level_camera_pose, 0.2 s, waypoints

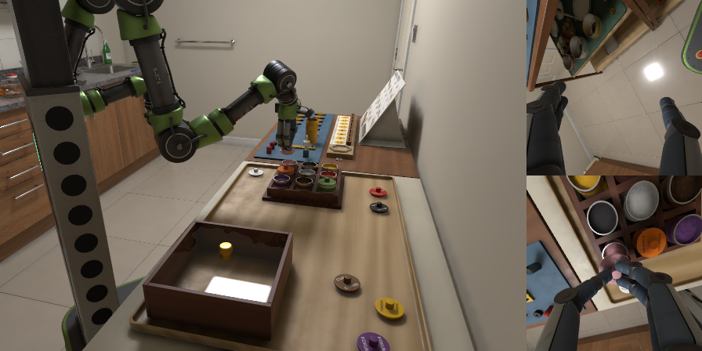R 82 387 1146, 0 100 0, -48 0 -88, 3, tips 0 -10 145, 12 10 147, -12 9 146. L -351 454 1437, 47 82 32, -68 57 -46, 126, tips 0 75 145, 12 -74 147, -12 -74 147. Base. Camera 510, 0 40 92, 100 -1 0
R521597536500600500452500412003t500500500i500500500m500500500 L412613609547582532432557454126t500500500i500500500m500500500 B500500500

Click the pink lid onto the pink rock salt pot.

R523601535500600500452500412000t500508496i500491496m500496499
